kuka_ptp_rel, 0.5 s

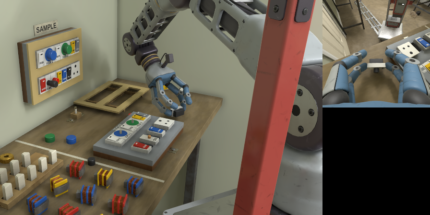R joints 1 66 63 -13 102 -104, 821 -68 832, -77 -20 -61, -26 97 1, 41, tips 18 -28 147, 18 29 146, -18 29 147, -18 -30 147. Torso joints 381. Base. Camera -35 469 1265, 80 -45 -40, -47 -88 5

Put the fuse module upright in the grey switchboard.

PTP_REL {A1 6.68, A2 -14.85, A3 19.78, A4 11.79, A5 -27.97, A6 -20.25}
GRIP(41.8)
SET_ring({ring_x 0.0, ring_y 1.3, ring_z -0.9})
